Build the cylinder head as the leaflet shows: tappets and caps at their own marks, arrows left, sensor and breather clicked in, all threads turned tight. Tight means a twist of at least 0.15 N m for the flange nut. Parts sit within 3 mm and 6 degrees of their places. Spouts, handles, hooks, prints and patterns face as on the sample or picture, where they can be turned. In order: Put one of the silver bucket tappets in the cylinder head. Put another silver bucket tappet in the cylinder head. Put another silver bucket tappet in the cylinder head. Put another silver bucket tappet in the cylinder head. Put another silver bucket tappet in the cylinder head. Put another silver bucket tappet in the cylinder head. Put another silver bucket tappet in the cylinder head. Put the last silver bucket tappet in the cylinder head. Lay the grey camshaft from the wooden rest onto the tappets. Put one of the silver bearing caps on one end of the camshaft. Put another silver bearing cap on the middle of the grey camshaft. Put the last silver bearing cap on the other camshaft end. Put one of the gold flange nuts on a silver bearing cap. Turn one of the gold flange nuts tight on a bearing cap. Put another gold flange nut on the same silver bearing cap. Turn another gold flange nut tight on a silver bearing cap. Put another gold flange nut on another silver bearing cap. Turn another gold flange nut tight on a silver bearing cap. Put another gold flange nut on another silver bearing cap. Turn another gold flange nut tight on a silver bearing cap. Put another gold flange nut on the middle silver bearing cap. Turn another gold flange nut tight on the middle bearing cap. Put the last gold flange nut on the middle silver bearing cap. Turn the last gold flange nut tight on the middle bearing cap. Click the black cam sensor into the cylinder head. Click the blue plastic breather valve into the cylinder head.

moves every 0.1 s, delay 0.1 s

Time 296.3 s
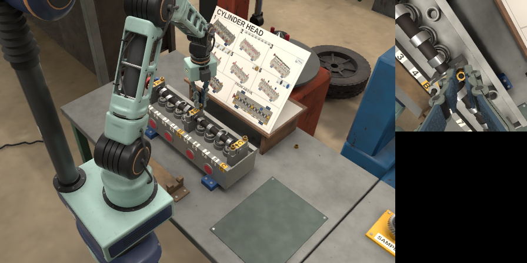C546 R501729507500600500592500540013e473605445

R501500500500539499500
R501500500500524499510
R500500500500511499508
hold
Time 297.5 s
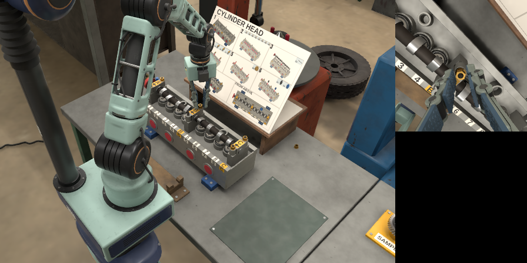C546 R501729507501600500594499535021e472604445

R500501499500445501500
R500500500500445501500
R500500500500445500500
R500500500499445500500
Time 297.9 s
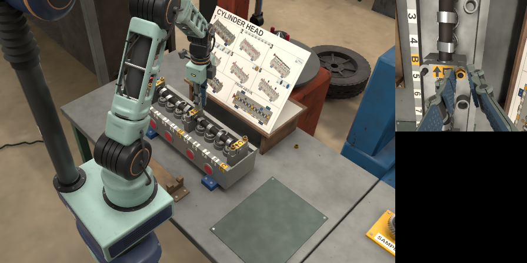C546 R501730507500600500536500593021e477605443

R500500500499444500500
R500500501500445500500
R500500500500445500500
R500500500500445500500
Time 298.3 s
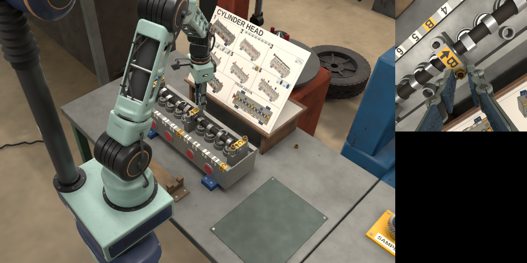C546 R501730507501600500456501590021e482605442

R500500500499444500500
R500500500499445500500e517504494
R500500500499445501500
R501500500500445501500
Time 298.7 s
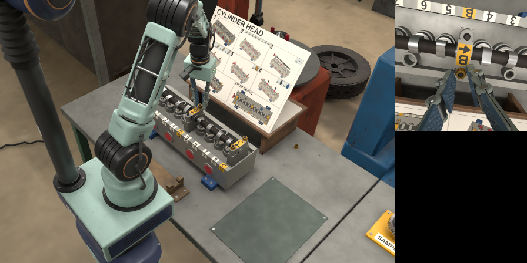C546 R501730507501600500407501538021e487606439

R500500500500444500500
R499500499500445500500
R499500500500445500500
R501500500500445500500
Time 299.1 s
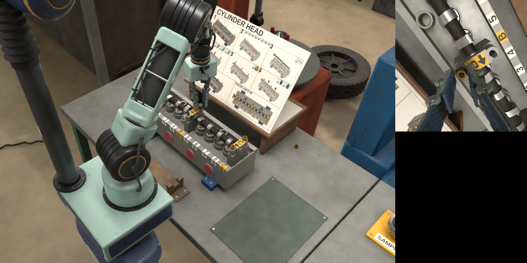C546 R501729507501600500414500448021e494608437

R501500500500445500500
R500500500500445500500
R500500500500444500500e521512493
R500501500500444500500
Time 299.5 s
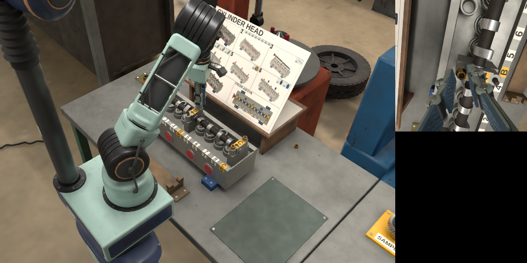C546 R501729507500600500480500402021e501611434

R500501500500445500500
R499500500500444500500
R499500500500444500500
R500500500500447500500
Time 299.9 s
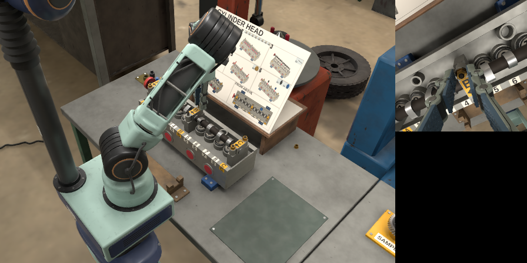C546 R501729507501600500550499413021e510617431

R501500500500461500500
R500500500500477500500e511509498
R500500500500489500500
hold
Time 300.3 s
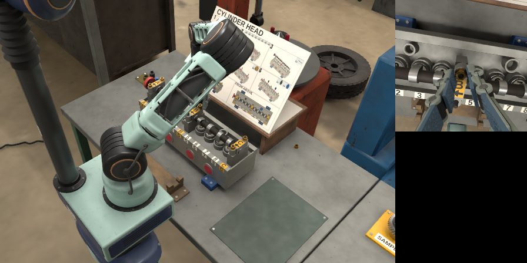C546 R501729507501600500593499463021e517622430

hold
R499500500500500500479
hold
hold
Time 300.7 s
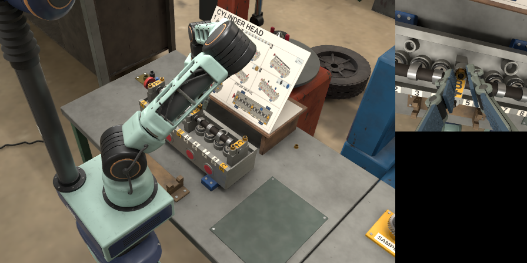C546 R501729507501600500595499469020e517623430

hold
hold
hold
hold
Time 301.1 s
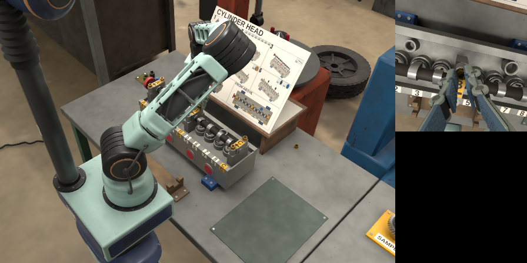C546 R501729507501600500595499469013e517623430

hold
R500500500500520500500
R500500500500540500500
R500500500500550500500
R500500500500554500500
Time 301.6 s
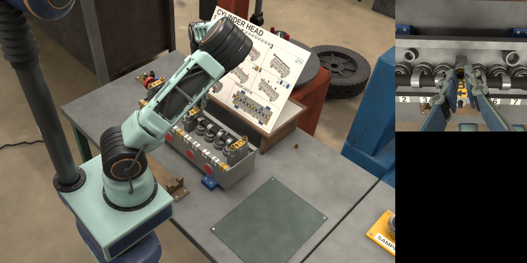C546 R501729507501600500587499451013e514620431

R500500500500555500500
R500500500500555500500
R500500500500555500500
R500500501500555500500e483491506
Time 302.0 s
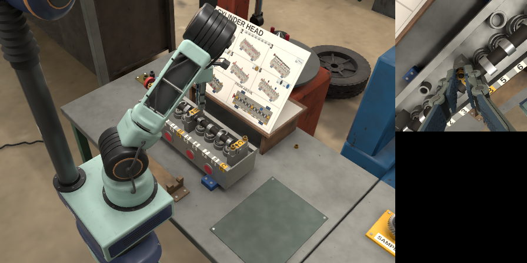C546 R501729507500600500515500401013e505613433

R500500501500555500500
R500500501500555500500
R500500501500556500500
R500500501500556500500
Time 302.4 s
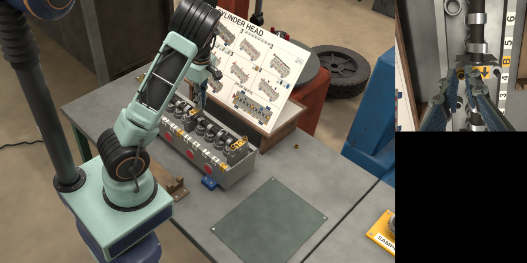C546 R501730507500600500438500422013e497610436

R500500501500556500500
R500500501500556500500
R500500501500555500500
R500500501500555500500e489498505
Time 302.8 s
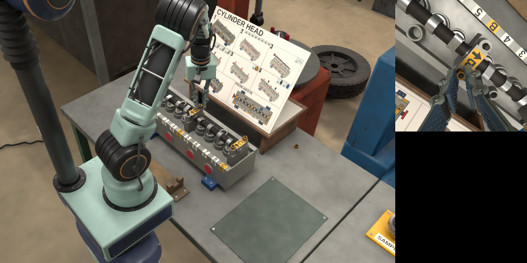C546 R501730507500600500400500494013e490607438

R501500501500555500500
R501500501500555500500
R501500501500555499500
R501500501500556499500
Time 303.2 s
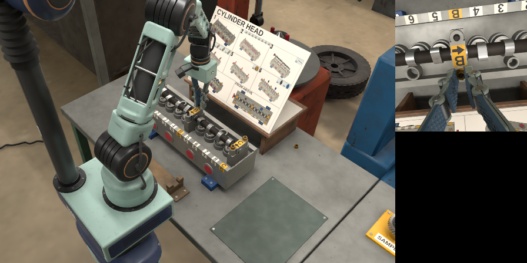C546 R501730507500600499427500569013e484606441

R501500501500556499500
R501500501500556499500
R501500501501555499500
R501500501501555499500
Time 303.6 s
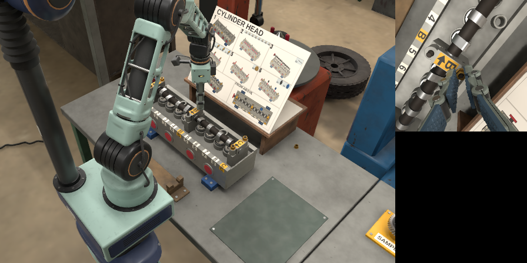C546 R501730507500600499502501600013e479605443

R501500500500556499500
R501500500500556499500
R501500500501555499500e492500503
R501500500501556499500
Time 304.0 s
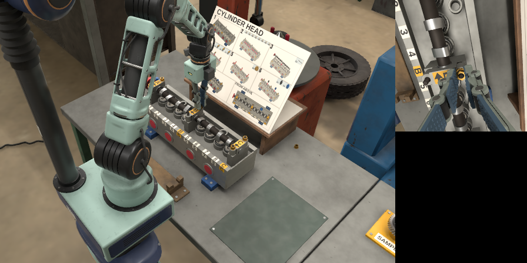C546 R501730507500600499575500566013e474605445

R501500500501555499500
R501500500500553499500
R501500500500540499500
R501500500500525499510
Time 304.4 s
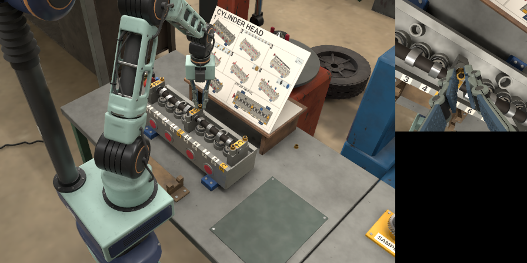C546 R501730507500600500600500500013e470605447

R501500500500512500508
R500501500500504500500
hold
R499500500500498500500
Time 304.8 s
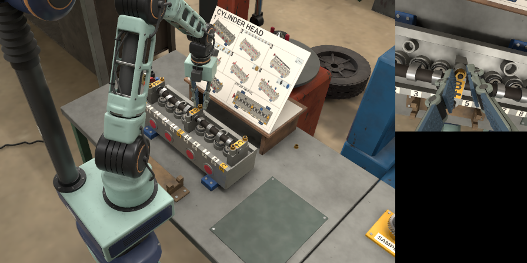C546 R501730507500600499595500469021e468605448

R500500500500485500500
R500500500500470500500
R500500499500460500500
R500500499499456500500
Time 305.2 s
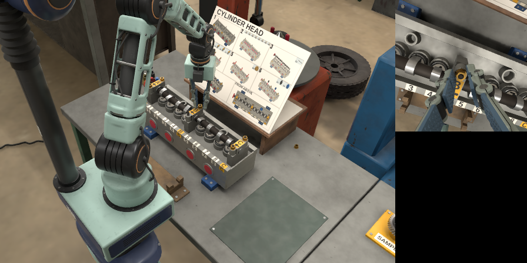C546 R501730507501600500600499490021e469605447

R500500500499456500500
R500500501500458500500
R500500500500468500500
R500500499500482500500
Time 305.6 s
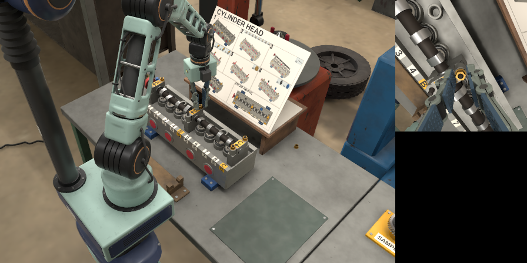C546 R501730507501600499589500546021e473605445

R500500500500492501500
hold
R500500500500500500500
R499500500500500500479
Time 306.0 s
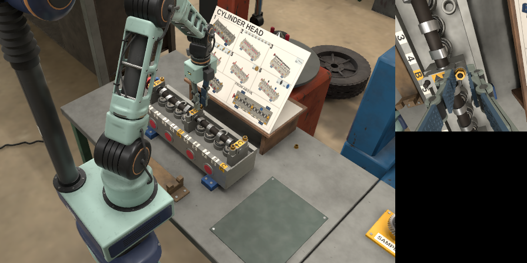C546 R501730507500600500575500567021e474605445

hold
hold
hold
hold
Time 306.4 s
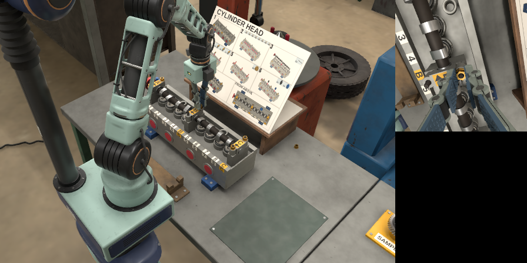C546 R501730507500600500575500567014e474605445

hold
hold
hold
R501500500500508500500
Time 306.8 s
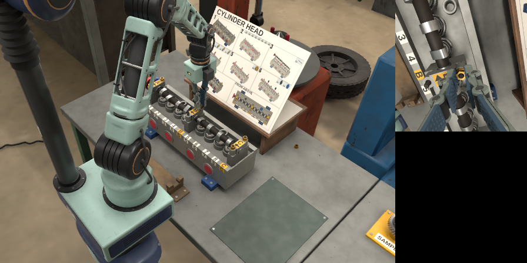C546 R501730507500600500574500567013e474605445

R501500500500514500500
R501500501500514499500
R500500501500510499500
hold
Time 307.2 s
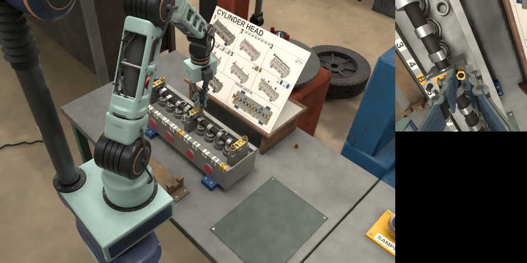C546 R501730507500600499583500555014e473605445

hold
R501500501500502500511
hold
hold
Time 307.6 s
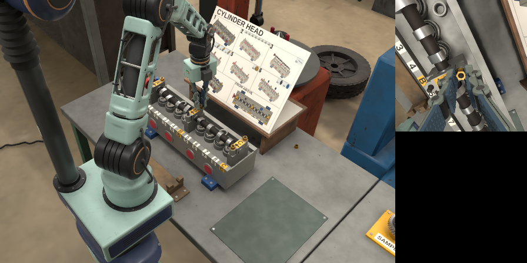C546 R501730507501600499585500553018e473605446

hold
R500499499
R500493499
R501486499500500501500
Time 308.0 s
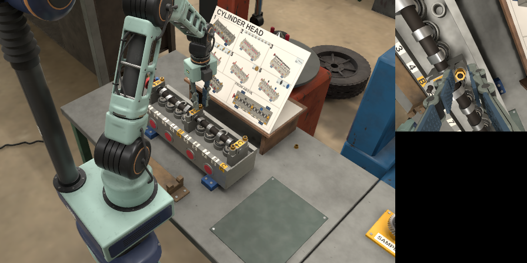C546 R501730507501600499585500552026e473605446

R505477499501501501500
R512472497501503501500
R523475493502505501500
R534483490502508501500
